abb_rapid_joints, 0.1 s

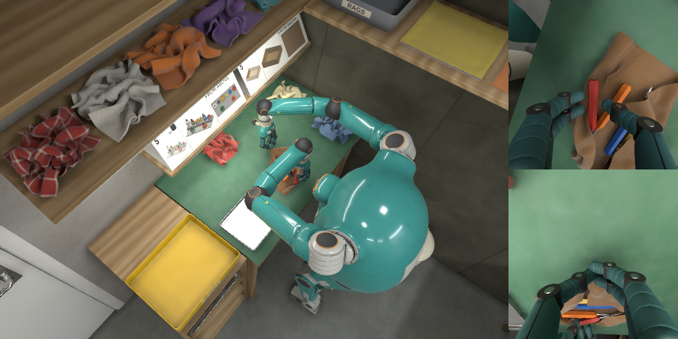R joints 73 37 -58 65 -98 95 -50, 523 -163 37, -21 6 -98, -1 -100 -6, 0, tips 0 -4 143, 12 3 144, -12 8 146. L joints 80 9 -74 90 -111 91 121, 332 -118 29, 0 0 -100, 90 44 0, 24, tips 0 21 146, 12 -20 147, -12 -20 146. Torso joints 478. Base. Camera 11 637 1422, 30 -41 -86, -79 -61 1
T_ROB_R: MoveAbsJ [73.2,37.1,-57.9,64.7,-98.2,94.6,-50.4], vmax, fine, tool0;
T_ROB_R: g_MoveTo 0.0;
T_ROB_R: Set_thumb [0.0,-4.3,142.9];
T_ROB_R: Set_index [11.5,2.7,143.9];
T_ROB_R: Set_middle [-11.5,7.6,146.0];
T_ROB_L: MoveAbsJ [80.3,9.1,-74.1,89.9,-111.2,90.8,120.9], vmax, fine, tool0;
T_ROB_L: g_MoveTo 24.4;
T_ROB_L: Set_thumb [0.0,21.3,145.6];
T_ROB_L: Set_index [11.5,-20.3,146.7];
T_ROB_L: Set_middle [-11.5,-20.2,146.4];
Set_torso [477.5];
Set_base [0.0,0.0,0.0];

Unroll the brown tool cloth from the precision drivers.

T_ROB_R: Set_thumb [0.0,5.8,137.8];
T_ROB_R: Set_index [11.5,-2.7,141.6];
T_ROB_R: Set_middle [-11.5,-2.6,141.3];
T_ROB_L: MoveAbsJ [79.9,9.0,-74.6,89.5,-111.6,90.3,120.6], vmax, fine, tool0;
T_ROB_L: g_MoveTo 24.7;
T_ROB_L: Set_thumb [0.0,21.6,145.7];
T_ROB_L: Set_index [11.5,-20.4,146.9];
T_ROB_L: Set_middle [-11.5,-20.6,146.8];
Set_base [-0.1,0.0,0.0];
